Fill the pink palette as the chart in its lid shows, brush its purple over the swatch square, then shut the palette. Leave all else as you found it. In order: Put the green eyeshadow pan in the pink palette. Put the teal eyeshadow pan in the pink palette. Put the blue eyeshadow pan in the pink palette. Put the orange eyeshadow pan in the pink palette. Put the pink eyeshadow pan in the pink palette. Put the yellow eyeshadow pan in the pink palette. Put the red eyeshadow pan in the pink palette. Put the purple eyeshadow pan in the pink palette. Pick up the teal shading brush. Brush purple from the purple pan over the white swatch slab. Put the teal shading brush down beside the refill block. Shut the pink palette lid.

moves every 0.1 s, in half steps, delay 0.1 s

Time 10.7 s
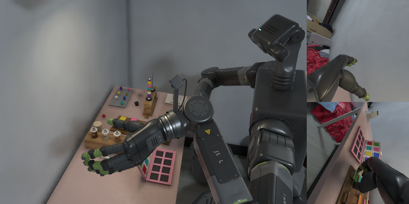C537 R521700452446580527456500410015t515526625i515568626m506543575r490540566l479539559e584672534 L478602351407525527528499596096t515512623i521394624m504394625r487393622l472396602e558623299

Rt500509498i500492498m500500497r500500497l500501498
Rt501512497i501489497l501500497
R502496500m500500497r500500497l501501497
R499482492t501513497i502488497m500500497r500500497l501501497
R497468477500498500500m500500497r500500497
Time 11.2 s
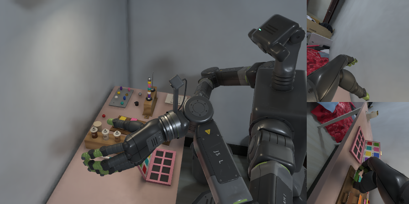C537 R521700452446580527456500410013t515527624i515567626m506544571r490540563l479539556e584672534 L478602351407525527528499596096t515512623i521394624m504394625r487393622l472396602e558623299

R492462448m500500497r500500497l500500498
R488466421500496500500m500500497r500500497l500500498e433490435
R485476401500490500500
R484486392500484500500m500500497r500501497l500501498
R485498390500480500500
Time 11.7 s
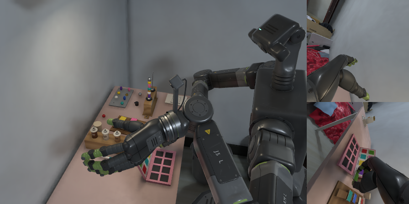C537 R518694436445580524460500408013t515527624i515567626m506544567r490540559l479540553e573670523 L478602350407525527527499596096t515512623i521394624m504394625r487393622l472396602e558623299

R482504392500478500500m500500497
R483506390500476502500
R482506394500478502500m500501498r500501499l500501499
R485508403498482502500
R488512423498486500500e473482441
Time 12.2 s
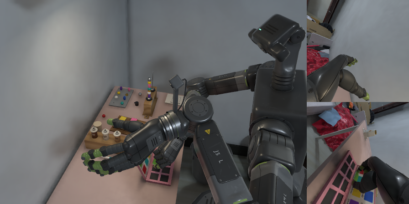C537 R513695411442580515476501403013t515527624i515567626m506544563r490541557l478541551e562670504 L478602351407525527527499596096t515512623i521394624m504394625r487393622l472396602e558623299

R493518452r499502499e481478469
R497518479e486478488
R501512496
hold
hold
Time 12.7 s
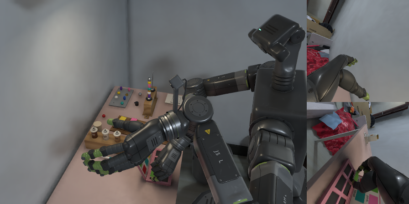C537 R511699402441580512480500402014t515527624i515567626m506545563r490543556l478542551e557666496 L478602351407525527528499596096t515512623i521394624m504394625r487393622l472396602e558623299

hold
R502502500
R502506500t501509498i501491498
Rt500503499i500497499
R502502502t500499500i500501500
R502502502500502500500t500499500i500502500
